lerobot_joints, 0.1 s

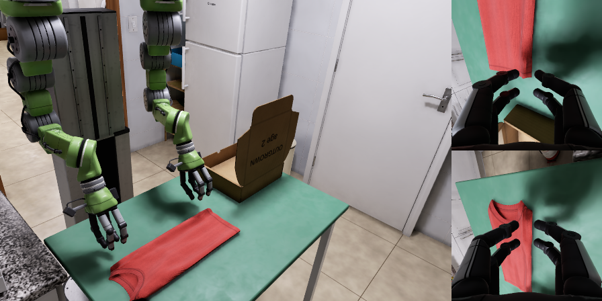R joints 3 -44 30 118 155 90 -30, 377 -207 72, 46 0 -89, -89 0 -46, 24, tips 18 -20 147, 18 20 147, -18 20 147, -18 -20 147. L joints -24 -45 35 112 16 -93 52, 375 117 71, 46 0 -89, -89 -1 -46, 24, tips 19 20 147, 18 -20 147, -18 -20 147, -18 20 147. Torso joints 827. Base. Camera 1029 -533 747, -57 67 -48, 73 68 7
{"right_j1.pos": 3.0, "right_j2.pos": -44.2, "right_j3.pos": 29.6, "right_j4.pos": 117.8, "right_j5.pos": 154.8, "right_j6.pos": 90.2, "right_j7.pos": -29.7, "right_grip.pos": 19, "right_thumb_x.pos": 18.3, "right_thumb_y.pos": -19.9, "right_thumb_z.pos": 146.5, "right_index_x.pos": 18.4, "right_index_y.pos": 20.1, "right_index_z.pos": 146.7, "right_middle_x.pos": -18.4, "right_middle_y.pos": 20.1, "right_middle_z.pos": 146.8, "right_ring_x.pos": -18.4, "right_ring_y.pos": -20.1, "right_ring_z.pos": 146.7, "left_j1.pos": -24.3, "left_j2.pos": -44.6, "left_j3.pos": 35.3, "left_j4.pos": 112.1, "left_j5.pos": 16.5, "left_j6.pos": -92.7, "left_j7.pos": 52.3, "left_grip.pos": 19, "left_thumb_x.pos": 18.6, "left_thumb_y.pos": 20.0, "left_thumb_z.pos": 146.6, "left_index_x.pos": 18.4, "left_index_y.pos": -20.3, "left_index_z.pos": 146.8, "left_middle_x.pos": -18.4, "left_middle_y.pos": -20.3, "left_middle_z.pos": 147.0, "left_ring_x.pos": -18.4, "left_ring_y.pos": 20.1, "left_ring_z.pos": 146.6, "t1.pos": 827.1, "forward.pos": 0.0, "left.pos": 0.0, "turn_left.pos": 0.0}

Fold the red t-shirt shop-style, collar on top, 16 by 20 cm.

{"right_j1.pos": 2.6, "right_j2.pos": -44.5, "right_j3.pos": 34.0, "right_j4.pos": 117.9, "right_j5.pos": 150.0, "right_j6.pos": 100.5, "right_j7.pos": -33.6, "right_grip.pos": 19, "right_thumb_x.pos": 18.3, "right_thumb_y.pos": -19.7, "right_thumb_z.pos": 146.5, "right_index_x.pos": 18.4, "right_index_y.pos": 20.6, "right_index_z.pos": 146.4, "right_middle_x.pos": -18.4, "right_middle_y.pos": 19.8, "right_middle_z.pos": 146.8, "right_ring_x.pos": -18.4, "right_ring_y.pos": -20.0, "right_ring_z.pos": 146.8, "left_j1.pos": -23.5, "left_j2.pos": -45.1, "left_j3.pos": 39.7, "left_j4.pos": 112.2, "left_j5.pos": 22.1, "left_j6.pos": -102.2, "left_j7.pos": 54.6, "left_grip.pos": 19, "left_thumb_x.pos": 18.6, "left_thumb_y.pos": 20.2, "left_thumb_z.pos": 146.9, "left_index_x.pos": 18.4, "left_index_y.pos": -21.0, "left_index_z.pos": 146.5, "left_middle_x.pos": -18.4, "left_middle_y.pos": -20.2, "left_middle_z.pos": 147.0, "left_ring_x.pos": -18.4, "left_ring_y.pos": 20.1, "left_ring_z.pos": 146.8, "t1.pos": 827.1, "forward.pos": -0.1, "left.pos": 0.1, "turn_left.pos": 0.0}
